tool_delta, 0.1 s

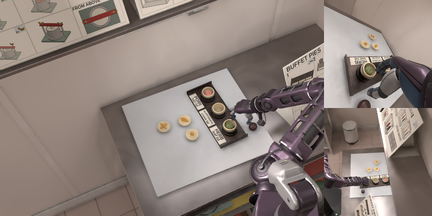R 203 1285 795, 0 100 0, -88 0 47, 47, tips 12 10 105, 20 69 105, 5 69 105, -8 34 55, -18 33 50. Base. Camera 1374, -7 83 56, 100 9 0

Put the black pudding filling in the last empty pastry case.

R484473502500500518501t500500500i500500500m500500500r500500500l500500500 B500500500
